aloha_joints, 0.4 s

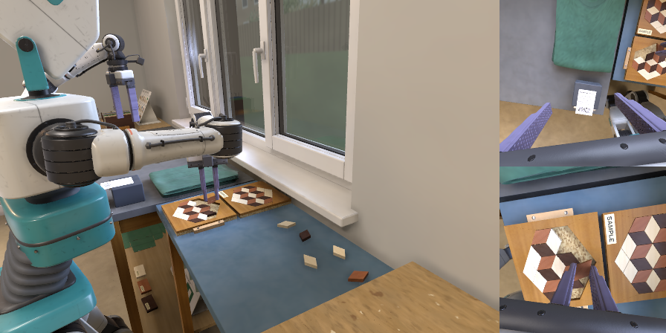R joints 84 10 -90 76 -95 88 11, 490 -5 54, -1 0 -100, 83 -56 -1, 28. L joints 126 63 -96 100 -68 113 -140, 399 347 316, 0 0 -100, 0 -100 0, 128. Torso joints 335. Base. Camera -97 -848 505, 64 69 -33, 72 -69 -6
[2.204, 1.101, -1.675, 1.739, -1.195, 1.973, -2.443, 1.00, 1.468, 0.167, -1.574, 1.334, -1.657, 1.533, 0.189, 0.22, 0.335, 0.000, 0.000, 0.000]

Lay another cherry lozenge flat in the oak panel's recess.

[2.204, 1.101, -1.675, 1.738, -1.194, 1.973, -2.443, 1.00, 1.457, 0.020, -1.584, 1.233, -1.670, 1.520, 0.443, 0.00, 0.335, 0.000, 0.000, 0.000]
